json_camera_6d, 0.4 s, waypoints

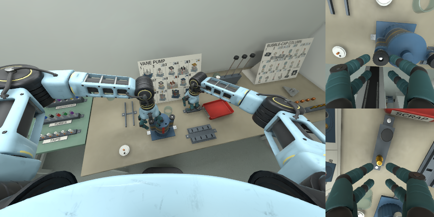R 173 -17 717, 0 54 84, 45 75 -48, 22, tips 18 -19 131, 19 19 131, -19 19 131, -19 -20 131. L -57 74 546, 3 64 76, 96 -22 15, 35, tips 18 25 131, 19 -26 131, -19 -25 131, -19 25 131. Base. Head 0 57. Camera 1448, 0 -54 -84
{"right": {"position": [0.173, -0.017, 0.717], "rotation": [0.891, -0.380, 0.249, 0.455, 0.748, -0.483], "gripper": 0.022, "thumb": [0.018, -0.019, 0.131], "index": [0.019, 0.019, 0.131], "middle": [-0.019, 0.019, 0.131], "ring": [-0.019, -0.020, 0.131]}, "left": {"position": [-0.057, 0.074, 0.546], "rotation": [-0.266, -0.731, 0.629, 0.963, -0.224, 0.147], "gripper": 0.035, "thumb": [0.018, 0.025, 0.131], "index": [0.019, -0.026, 0.131], "middle": [-0.019, -0.025, 0.131], "ring": [-0.019, 0.025, 0.131]}, "base": [0.000, 0.000, 0.000], "head": [-0.001, 0.995]}

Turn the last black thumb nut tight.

{"right": {"position": [0.173, -0.017, 0.717], "rotation": [0.894, -0.377, 0.242, 0.448, 0.751, -0.485], "gripper": 0.022, "thumb": [0.018, -0.019, 0.132], "index": [0.019, 0.019, 0.131], "middle": [-0.019, 0.020, 0.131], "ring": [-0.019, -0.020, 0.131]}, "left": {"position": [-0.044, 0.062, 0.554], "rotation": [-0.982, -0.033, 0.186, 0.129, -0.834, 0.536], "gripper": 0.035, "thumb": [0.018, 0.026, 0.131], "index": [0.019, -0.025, 0.131], "middle": [-0.019, -0.025, 0.131], "ring": [-0.019, 0.025, 0.131]}, "base": [0.000, 0.001, 0.000], "head": [-0.003, 0.996]}
